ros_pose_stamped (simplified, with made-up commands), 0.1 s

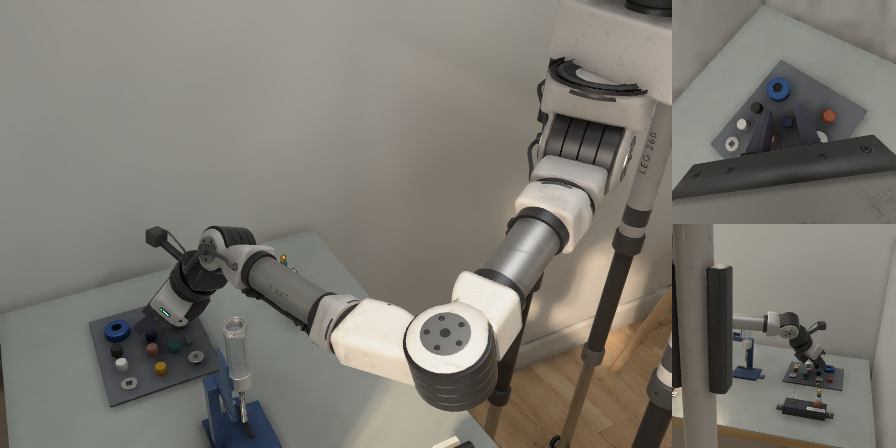R 798 -295 45, 50 -46 -73, -68 -73 -1, 30. Base. Camera 892 515 724, -39 -74 -55, -88 47 0
pose: {position: {x: 0.7981, y: -0.2947, z: 0.0448}, orientation: {x: 0.866, y: -0.340, z: 0.343, w: 0.131}}
gripper: {position: 0.0300}
base: {forward: 0.0000, left: 0.0000, turn_left: 0.000}

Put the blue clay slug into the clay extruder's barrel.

pose: {position: {x: 0.7981, y: -0.2947, z: 0.0428}, orientation: {x: 0.866, y: -0.340, z: 0.343, w: 0.131}}
